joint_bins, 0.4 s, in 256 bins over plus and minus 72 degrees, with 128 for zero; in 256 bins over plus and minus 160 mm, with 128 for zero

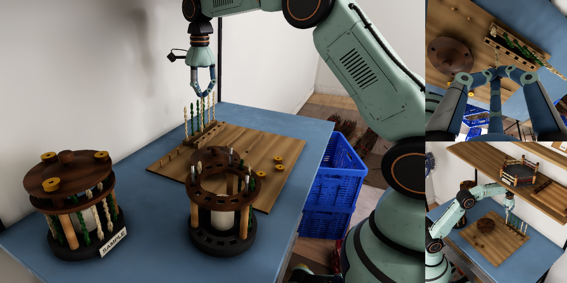R joints 15 27 61 3 81 74, 555 -145 1003, 0 0 -100, 1 -100 0, 2, tips 0 -6 145, 10 4 146, -10 4 146. Torso joints 154. Base. Camera 103 558 1258, 44 -77 -47, -87 -50 0

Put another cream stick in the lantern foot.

127 112 155 128 117 123 0 128 128 128 128 128 128 128 128 128 128 128 128 128
